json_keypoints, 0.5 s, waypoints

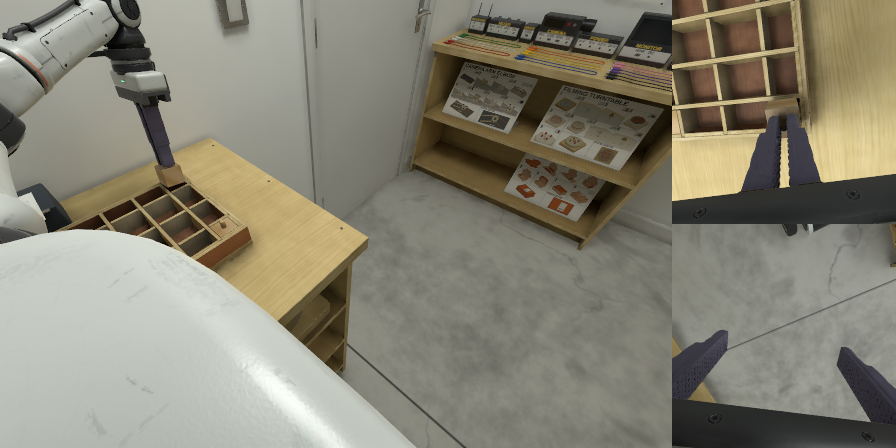R 335 -367 161, 0 0 -100, 53 85 0, 128. L 290 675 115, -16 -16 -98, -2 99 -15, 8. Base. Head 41 46. Camera 131 53 466, 52 46 -72, 66 -75 0
{"right": {"points": [334.5, -367.6, 281.1, 295.4, -430.0, 160.9, 374.3, -304.8, 161.3]}, "left": {"points": [309.2, 693.5, 231.7, 289.8, 688.9, 112.5, 290.5, 660.8, 116.8]}, "base": [0.0, 0.0, 0.000], "head": [0.722, 0.803]}

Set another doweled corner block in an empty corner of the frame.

{"right": {"points": [334.2, -367.7, 281.2, 295.4, -430.2, 161.0, 373.8, -304.7, 161.5]}, "left": {"points": [310.6, 694.0, 226.2, 293.0, 687.6, 107.3, 293.4, 667.4, 110.0]}}
